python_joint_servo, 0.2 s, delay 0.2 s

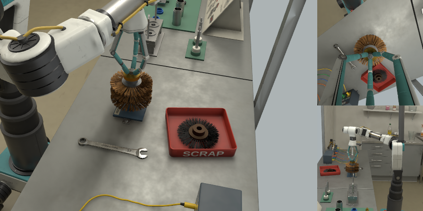R joints 106 23 -84 97 -79 99 -142, 467 22 168, 1 0 -100, 79 61 1, 15, tips 0 -13 200, 13 7 200, -11 7 200. Torso joints 289. Base. Camera 764 -742 767, -19 72 -67, 95 32 7
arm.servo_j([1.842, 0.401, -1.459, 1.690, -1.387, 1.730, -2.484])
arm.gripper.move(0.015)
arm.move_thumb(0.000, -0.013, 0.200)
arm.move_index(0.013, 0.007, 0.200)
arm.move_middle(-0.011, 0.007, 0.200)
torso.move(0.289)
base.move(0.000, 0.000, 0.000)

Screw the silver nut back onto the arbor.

arm.servo_j([1.863, 0.403, -1.479, 1.689, -1.371, 1.716, -2.287])
arm.gripper.move(0.000)
arm.move_thumb(0.000, -0.004, 0.196)
arm.move_index(-0.001, 0.000, 0.194)
arm.move_middle(0.001, -0.001, 0.195)
torso.move(0.287)
